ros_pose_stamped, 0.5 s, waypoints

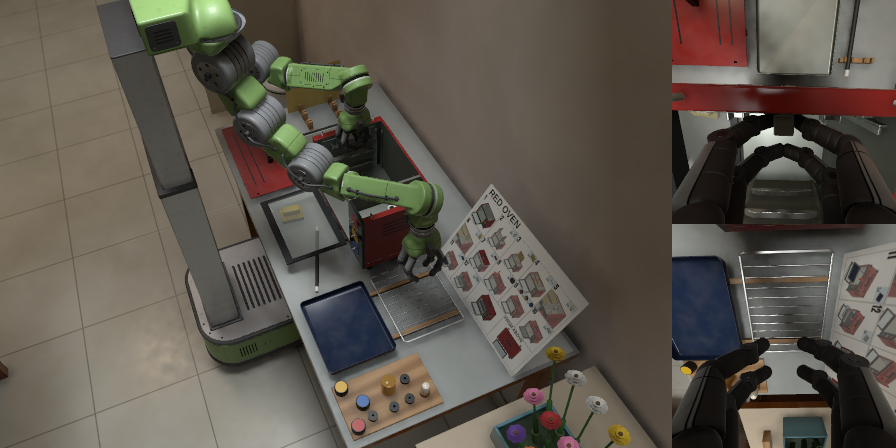R 407 -632 176, 0 -11 -99, 100 0 0, 30, tips 18 -23 147, 18 23 147, -18 23 146, -18 -23 147. L 423 -147 210, -1 10 -99, 100 1 -1, 13, tips 19 14 146, 18 -15 146, -18 -5 142, -18 5 142. Base. Camera -78 -1389 1442, 21 60 -77, 93 -38 -5
right_pose: {position: {x: 0.4073, y: -0.6318, z: 0.1761}, orientation: {x: 0.705, y: 0.707, z: -0.039, w: 0.036}}
right_gripper: {position: 0.0299}
right_thumb: {thumb_x: 0.0184, thumb_y: -0.0232, thumb_z: 0.1470}
right_index: {index_x: 0.0184, index_y: 0.0228, index_z: 0.1466}
right_middle: {middle_x: -0.0184, middle_y: 0.0227, middle_z: 0.1465}
right_ring: {ring_x: -0.0184, ring_y: -0.0228, ring_z: 0.1466}
left_pose: {position: {x: 0.4228, y: -0.1473, z: 0.2100}, orientation: {x: -0.704, y: -0.708, z: -0.032, w: 0.039}}
left_gripper: {position: 0.0129}
left_thumb: {thumb_x: 0.0186, thumb_y: 0.0140, thumb_z: 0.1456}
left_index: {index_x: 0.0184, index_y: -0.0149, index_z: 0.1458}
left_middle: {middle_x: -0.0184, middle_y: -0.0045, middle_z: 0.1417}
left_ring: {ring_x: -0.0184, ring_y: 0.0048, ring_z: 0.1415}
base: {forward: 0.0000, left: 0.0000, turn_left: 0.000}

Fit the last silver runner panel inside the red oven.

right_pose: {position: {x: 0.4075, y: -0.6317, z: 0.1759}, orientation: {x: 0.705, y: 0.707, z: -0.039, w: 0.036}}
right_gripper: {position: 0.0300}
right_thumb: {thumb_x: 0.0184, thumb_y: -0.0235, thumb_z: 0.1461}
right_index: {index_x: 0.0184, index_y: 0.0230, index_z: 0.1467}
right_middle: {middle_x: -0.0184, middle_y: 0.0219, middle_z: 0.1466}
right_ring: {ring_x: -0.0184, ring_y: -0.0230, ring_z: 0.1467}
left_pose: {position: {x: 0.4226, y: -0.1466, z: 0.2084}, orientation: {x: -0.704, y: -0.708, z: -0.032, w: 0.040}}
left_gripper: {position: 0.0161}
left_thumb: {thumb_x: 0.0186, thumb_y: 0.0161, thumb_z: 0.1458}
left_index: {index_x: 0.0184, index_y: -0.0161, index_z: 0.1459}
left_middle: {middle_x: -0.0184, middle_y: -0.0057, middle_z: 0.1419}
left_ring: {ring_x: -0.0184, ring_y: 0.0061, ring_z: 0.1418}
base: {forward: 0.0000, left: -0.0001, turn_left: 0.000}
